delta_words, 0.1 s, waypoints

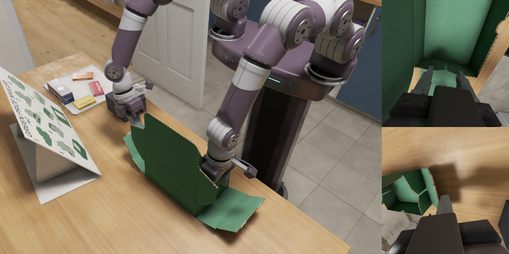R -155 714 744, 27 94 -23, -69 35 63, 0. L 93 719 516, 0 100 0, 67 0 74, 58. Base. Camera 1617, 2 68 73, 100 -3 0

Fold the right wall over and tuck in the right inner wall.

R right 31 up 20 near 29 tipnear 2 tipright 2 L right 1 down 10 away 2 tipaway 0 close 2 B500500500
